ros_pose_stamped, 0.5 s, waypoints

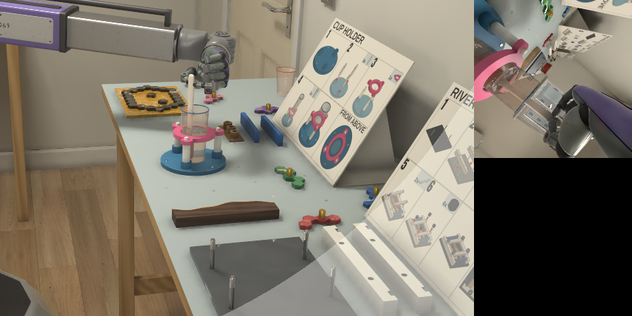R 705 -309 189, -69 -72 -2, 72 -69 0, 0, tips 17 37 104, 19 58 104, 7 33 70, -8 29 64, -17 31 56. Base. Camera 817 -1889 659, 0 93 -37, 100 2 4
pose: {position: {x: 0.7049, y: -0.3090, z: 0.1890}, orientation: {x: 0.656, y: 0.281, z: -0.644, w: 0.275}}
gripper: {position: 0.0000}
thumb: {thumb_x: 0.0170, thumb_y: 0.0367, thumb_z: 0.1040}
index: {index_x: 0.0190, index_y: 0.0577, index_z: 0.1037}
middle: {middle_x: 0.0068, middle_y: 0.0328, middle_z: 0.0700}
ring: {ring_x: -0.0076, ring_y: 0.0293, ring_z: 0.0635}
little: {little_x: -0.0171, little_y: 0.0313, little_z: 0.0564}
base: {forward: 0.0000, left: 0.0000, turn_left: 0.000}

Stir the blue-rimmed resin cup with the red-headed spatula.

pose: {position: {x: 0.7163, y: -0.2727, z: 0.1888}, orientation: {x: 0.656, y: 0.281, z: -0.644, w: 0.276}}
thumb: {thumb_x: 0.0168, thumb_y: 0.0388, thumb_z: 0.1015}
index: {index_x: 0.0202, index_y: 0.0518, index_z: 0.1002}
middle: {middle_x: 0.0068, middle_y: 0.0329, middle_z: 0.0700}
ring: {ring_x: -0.0079, ring_y: 0.0294, ring_z: 0.0625}
little: {little_x: -0.0166, little_y: 0.0310, little_z: 0.0573}
